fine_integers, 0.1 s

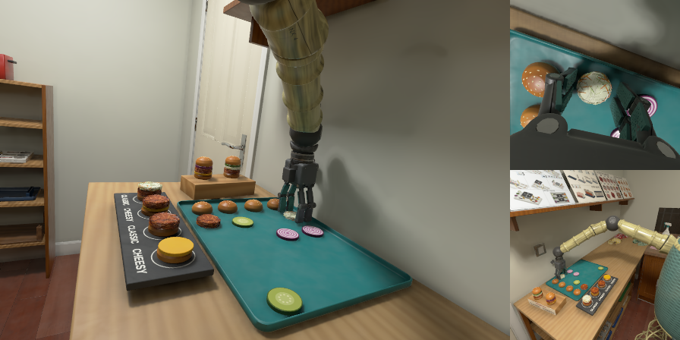R 935 10 24, 4 0 -100, -3 -100 0, 69. Base. Camera 415 -539 285, 54 81 -21, 84 -53 14
93548,1030,2395,31399,-421,690,6868,0,0,0

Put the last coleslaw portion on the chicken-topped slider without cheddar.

93570,995,2409,31400,-420,697,4866,16,1,-1
